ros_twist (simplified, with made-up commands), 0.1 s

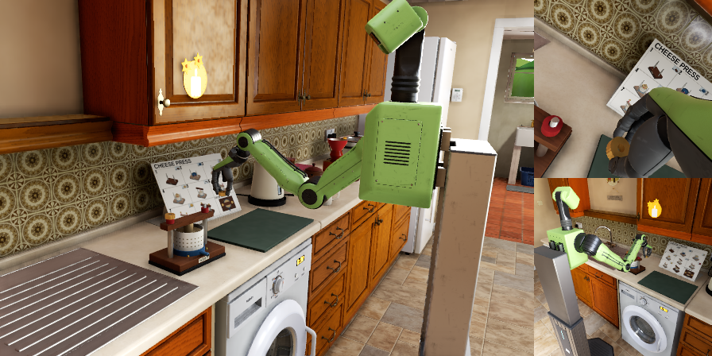R 658 -248 207, -1 0 -100, 96 -27 -1, 23, tips 15 26 125, 24 64 126, 6 65 126, -10 43 55. Base. Camera -39 1105 605, 36 -91 -22, -93 -37 4

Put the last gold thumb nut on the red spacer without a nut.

twist: {linear: {x: 0.059, y: 0.205, z: 0.084}, angular: {x: 0.01, y: -0.03, z: 0.67}}
gripper: {position: 0.008}
thumb: {thumb_x: 0.000, thumb_y: 0.000, thumb_z: 0.000}
index: {index_x: 0.000, index_y: 0.000, index_z: 0.000}
middle: {middle_x: 0.000, middle_y: 0.000, middle_z: 0.000}
ring: {ring_x: 0.000, ring_y: 0.000, ring_z: 0.000}
cmd_vel: {linear: {x: 0.000, y: 0.000}, angular: {z: 0.00}}
